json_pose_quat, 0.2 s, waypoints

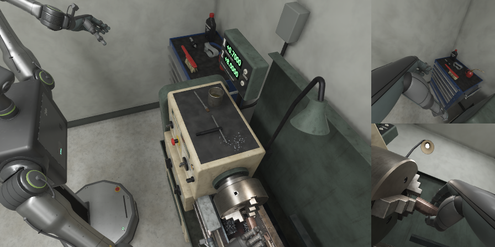R 835 -577 1077, 90 26 -34, 37 -7 93, 31, tips 18 28 148, 24 77 149, 5 76 148, -15 74 144, -33 75 129. L 431 411 1470, 65 -15 -74, -20 -98 2, 114, tips 18 13 147, 25 -124 148, 5 -124 149, -15 -125 145, -33 -123 122. Camera 494 -692 2075, 19 59 -79, 95 -31 1
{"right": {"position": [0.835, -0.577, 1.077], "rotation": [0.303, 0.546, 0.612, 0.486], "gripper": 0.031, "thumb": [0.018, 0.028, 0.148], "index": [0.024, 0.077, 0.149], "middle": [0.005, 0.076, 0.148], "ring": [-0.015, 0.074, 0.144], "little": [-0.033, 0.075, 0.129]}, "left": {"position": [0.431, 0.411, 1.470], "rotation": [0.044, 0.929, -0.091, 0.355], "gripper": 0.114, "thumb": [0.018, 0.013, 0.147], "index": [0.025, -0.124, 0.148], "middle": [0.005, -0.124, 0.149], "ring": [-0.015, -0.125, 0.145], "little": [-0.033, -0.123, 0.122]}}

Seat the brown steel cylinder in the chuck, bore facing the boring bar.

{"right": {"position": [0.835, -0.573, 1.083], "rotation": [0.316, 0.534, 0.628, 0.469], "gripper": 0.016, "thumb": [0.023, 0.068, 0.134], "index": [0.024, 0.058, 0.142], "middle": [0.005, 0.070, 0.146], "ring": [-0.015, 0.070, 0.143]}, "left": {"position": [0.430, 0.411, 1.470], "rotation": [0.045, 0.929, -0.091, 0.356]}}
